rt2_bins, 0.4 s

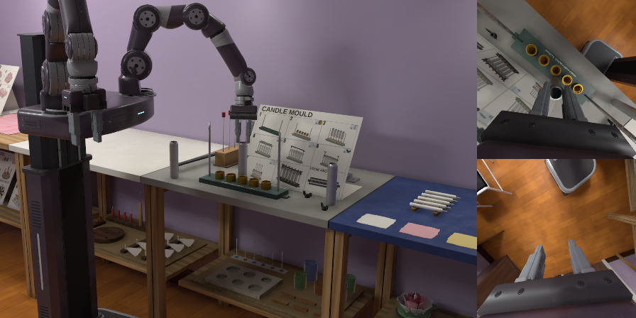R 300 -389 315, 0 0 -100, 42 91 0, 47. L 399 339 170, 9 -23 -97, -94 -34 0, 26. Base. Camera 1227 -1514 649, -40 88 -26, 91 42 1

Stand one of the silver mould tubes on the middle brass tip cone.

0 128 128 128 128 128 128 128 128 128 128 128 128 128 108 128 128 128
